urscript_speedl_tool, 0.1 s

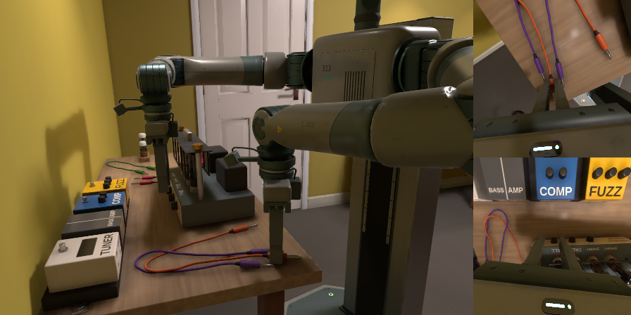R -191 276 775, 0 100 0, -12 0 99, 38. L 68 358 575, 0 100 0, 9 0 100, 12. Base. Camera 377, -1 26 96, 100 3 0

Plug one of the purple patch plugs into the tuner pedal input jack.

speedl(in_tool([0.000, 0.000, 0.000, 0.00, 0.00, 0.00]), a=5) # right
rq_move(179) # right
speedl(in_tool([-0.036, -0.001, -0.001, 0.00, 0.00, 0.00]), a=5) # left
rq_move(254) # left
set_base([0.000, 0.000, 0.00])
